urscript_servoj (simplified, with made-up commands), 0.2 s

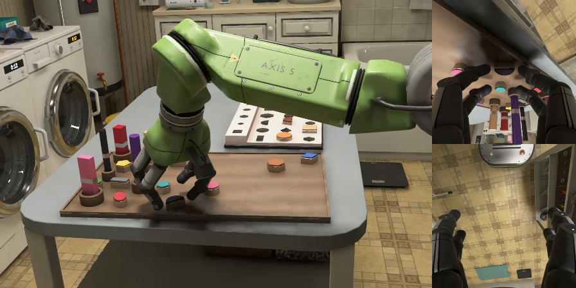R joints -29 -37 88 60 122 146 60, 387 -28 127, 0 0 -100, 0 100 0, 126, tips 18 -74 147, 18 74 147, -18 74 147, -18 -74 147. L joints 91 -39 60 81 48 -100 -102, 147 571 34, 29 32 -90, -74 67 0, 40, tips 18 28 147, 18 -28 147, -18 -28 146, -18 28 146. Torso joints 784. Base. Camera -523 235 401, 87 33 -37, 34 -94 -5
right: servoj([-0.5019, -0.6431, 1.5430, 1.0490, 2.1225, 2.5449, 1.0536])
right: rq_move(0)
right: set_thumb([0.018, -0.074, 0.147])
right: set_index([0.018, 0.074, 0.147])
right: set_middle([-0.018, 0.074, 0.147])
right: set_ring([-0.018, -0.074, 0.147])
left: servoj([1.5918, -0.6776, 1.0393, 1.4135, 0.8382, -1.7456, -1.7763])
left: rq_move(174)
left: set_thumb([0.018, 0.028, 0.147])
left: set_index([0.018, -0.028, 0.147])
left: set_middle([-0.018, -0.028, 0.146])
left: set_ring([-0.018, 0.028, 0.146])
set_torso([0.784])
set_base([0.000, 0.000, 0.0000])

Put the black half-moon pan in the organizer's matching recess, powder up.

left: rq_move(210)
left: set_thumb([0.018, 0.017, 0.147])
left: set_index([0.018, -0.017, 0.147])
left: set_middle([-0.018, -0.018, 0.146])
left: set_ring([-0.018, 0.018, 0.146])
set_base([0.000, 0.000, -0.0002])
